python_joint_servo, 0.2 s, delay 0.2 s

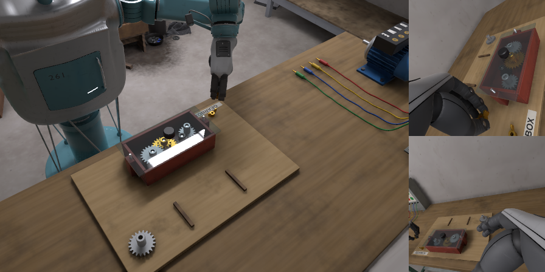R joints 99 63 -20 117 -69 90 -92, 436 -205 294, -12 82 -56, 98 0 -21, 96, tips 15 -12 123, 21 106 124, 4 106 125. L joints 92 58 -43 108 82 -88 13, 565 268 108, 1 0 -100, -85 52 -1, 5, tips 15 -36 124, 24 -56 125, 6 -57 125. Torso joints 129. Camera 1074 -132 655, -55 39 -74, 56 83 3
right.servo_j([1.722, 1.095, -0.356, 2.041, -1.205, 1.578, -1.613])
right.gripper.move(0.096)
right.move_thumb(0.015, -0.012, 0.123)
right.move_index(0.021, 0.106, 0.124)
right.move_middle(0.004, 0.106, 0.125)
left.servo_j([1.600, 1.011, -0.742, 1.892, 1.436, -1.537, 0.231])
left.gripper.move(0.005)
left.move_thumb(0.015, -0.036, 0.124)
left.move_index(0.024, -0.056, 0.125)
left.move_middle(0.006, -0.057, 0.125)
torso.move(0.129)

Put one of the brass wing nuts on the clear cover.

right.servo_j([1.724, 1.094, -0.356, 2.041, -1.205, 1.578, -1.612])
left.servo_j([1.641, 0.829, -0.787, 1.789, 1.399, -1.527, 0.164])
left.gripper.move(0.000)
left.move_thumb(0.016, -0.046, 0.121)
left.move_index(0.023, -0.051, 0.124)
left.move_middle(0.006, -0.052, 0.123)
